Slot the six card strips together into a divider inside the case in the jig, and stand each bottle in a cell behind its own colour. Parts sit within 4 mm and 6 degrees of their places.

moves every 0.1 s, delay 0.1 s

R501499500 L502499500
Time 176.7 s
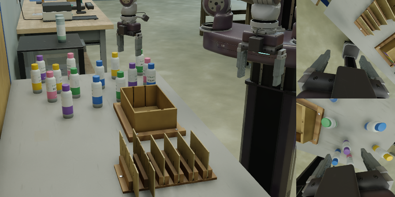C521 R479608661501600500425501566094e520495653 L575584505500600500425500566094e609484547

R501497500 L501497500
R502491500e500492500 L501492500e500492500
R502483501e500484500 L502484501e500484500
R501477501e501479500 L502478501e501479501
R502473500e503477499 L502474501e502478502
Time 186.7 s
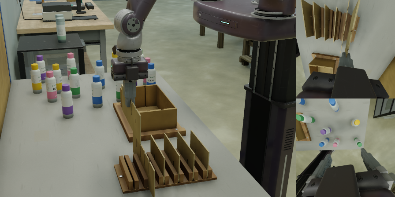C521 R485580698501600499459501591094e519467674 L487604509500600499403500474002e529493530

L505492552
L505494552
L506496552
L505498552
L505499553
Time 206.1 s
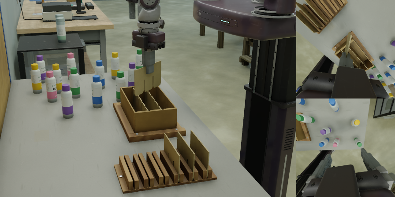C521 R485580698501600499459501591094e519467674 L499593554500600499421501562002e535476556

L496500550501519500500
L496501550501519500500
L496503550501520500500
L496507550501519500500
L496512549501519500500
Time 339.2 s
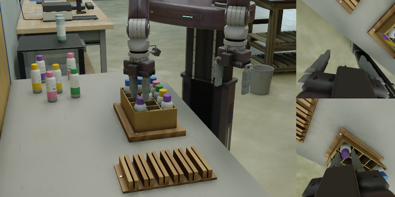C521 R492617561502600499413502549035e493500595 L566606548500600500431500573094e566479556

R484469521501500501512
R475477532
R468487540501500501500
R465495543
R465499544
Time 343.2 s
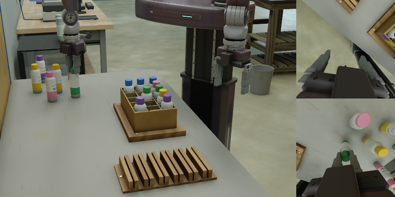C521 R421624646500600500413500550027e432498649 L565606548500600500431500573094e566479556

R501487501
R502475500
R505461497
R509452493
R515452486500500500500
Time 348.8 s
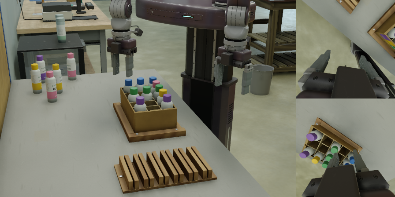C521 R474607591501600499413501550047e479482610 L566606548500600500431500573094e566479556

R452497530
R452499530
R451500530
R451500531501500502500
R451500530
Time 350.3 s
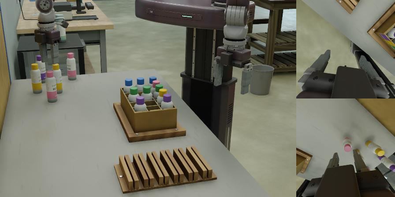C521 R399611633501600499413501549047e432493645 L565606548500600500431500573094e566479556

hold
hold
hold
hold
hold
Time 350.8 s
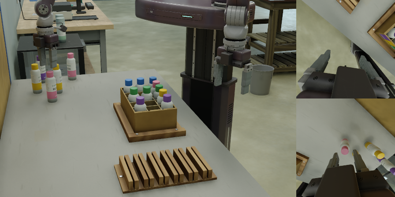C521 R398614634500600499413501550047e431496645 L566606548500600500431500573094e566479556

R503507500
R504514500501500500500
R503517500
R502517500
R501513501500500500500
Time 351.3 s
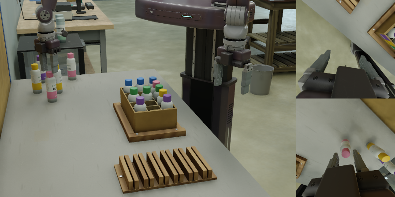C521 R399620634501600500413500550047e430500644 L565606548500600500431500573094e566479556

R501508501
R501504501
hold
hold
R501498500500500500460
R501499500500500500460
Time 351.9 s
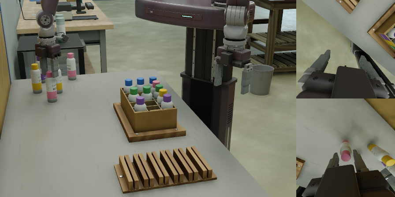C521 R399624634501600501413500549047e429504644 L565606548500600500431500573094e566479556

R501499500500500500460
hold
R501497501
R501487501
R501474500
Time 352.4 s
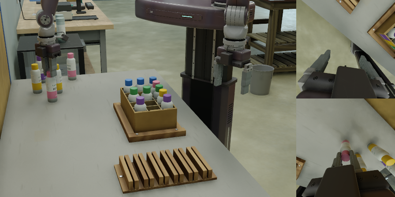C521 R399623634501600501413500549027e429504644 L565606548500600500431500573094e566479556

R505460499
R509450497
R516447493
R523450490500500500500
R530455486
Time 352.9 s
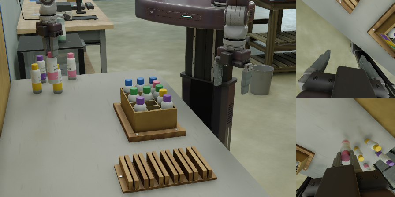C521 R404599632500600500413500550027e437485645 L565606548500600500431500573094e566479556

R537461483
R542469480
R546476479
R549482478499500499500
R550486477
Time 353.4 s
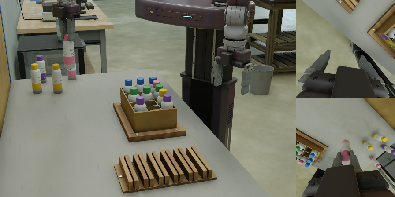C521 R425582622499600501413499550027e455467642 L566606548500600500431500573094e566479556

R551490477
R552494476
R552497476
R552498477
R552499477
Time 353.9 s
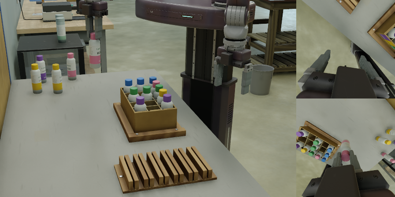C521 R452579609499600501413499550027e472460636 L566606548500600500431500573094e566479556

R552501477
R550505477
R547511479499500498500
R537524484
R525535489
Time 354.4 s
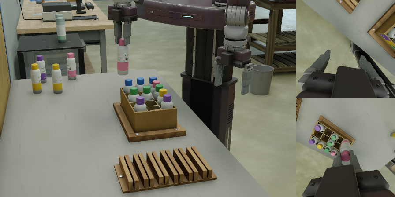C521 R478582597499600501413499550027e486462628 L566606548500600500431500573094e566479556

R514534495
R506527499
R502514501
R500504502
hold
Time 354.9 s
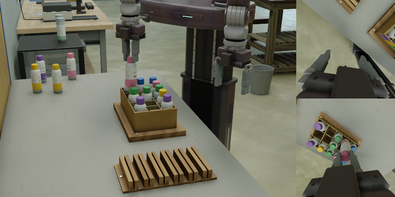C521 R484596595500600500413500550027e487472617 L566606548500600500431500573094e566479556

hold
hold
R499506503
R498513505500500499500
R499515504
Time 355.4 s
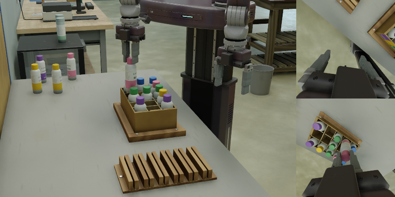C521 R483598595500600500413500550027e487473616 L566606548500600500431500573094e566479556

R500515502
R500521502
R500528502
R500533501
R500533501
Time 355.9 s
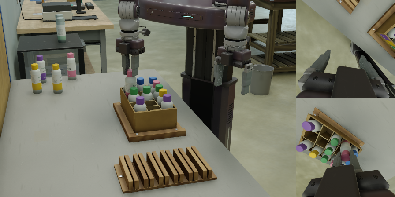C521 R483611596501600501413501550027e485484610 L566606548500600500431500573094e566479556

R500525502
R500516502
R500508501
R500504501
R500502501
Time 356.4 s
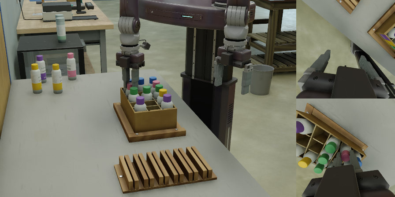C521 R483622596501600501413501550027e485496607 L566606548500600500431500573094e566479556

hold
hold
R500499501
hold
hold
hold
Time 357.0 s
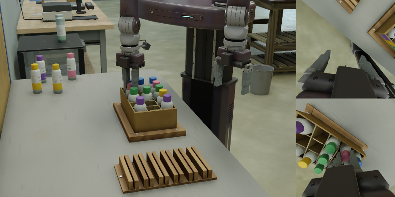C521 R483622596501600500413501550027e485496607 L566606548500600500431500573094e566479556

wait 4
R500499501500500500510
R500499501500500500508
hold
hold
R500497502
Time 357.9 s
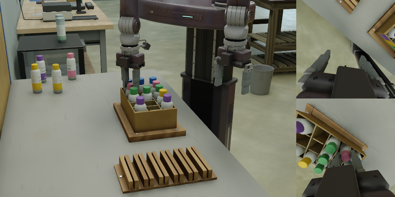C521 R483622596501600501413500550035e485496606 L566606548500600500431500573094e566479556

R500488502
R498478503
R490471508
R480471516500500501512
R469476526
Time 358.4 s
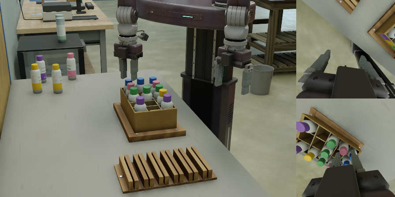C521 R481614597501600500413501550035e483488609 L566606548500600500431500573094e566479556

R460483533
R455490536500500500500e465491529
R454495536e465496532
R455497536
R455498537
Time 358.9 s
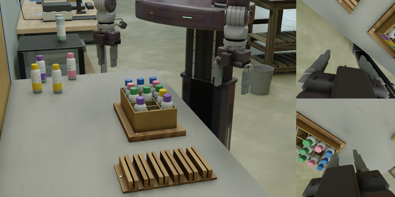C521 R458606614501600500413501550047e467480623 L566606548500600500431500573094e566479556

R455500538
R454501538
R455501538501500501500
R455500538
R455500537
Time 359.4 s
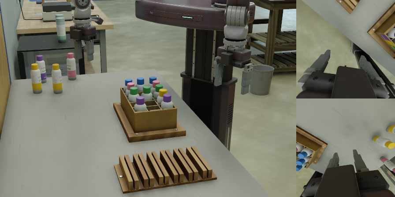C521 R433605632501600499413502550047e451480640 L566606548500600500431500573094e566479556

R456501537
R456501537
R456503537
R457508536
R461512532
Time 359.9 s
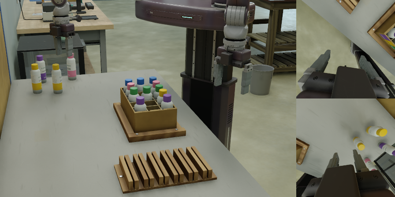C521 R409607651501600499413502550047e438485655 L566606548500600500431500573094e566479556

R472515523
R485516514501500502500
R494510506
R499502502501500501500
hold
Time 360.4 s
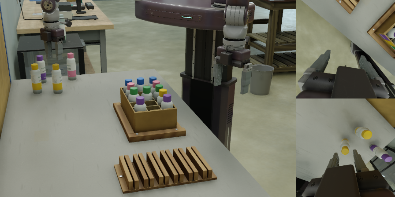C521 R398614659500600499413501550047e431495662 L565606548500600500431500573094e566479556

hold
hold
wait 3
R502499500
hold
R502498500
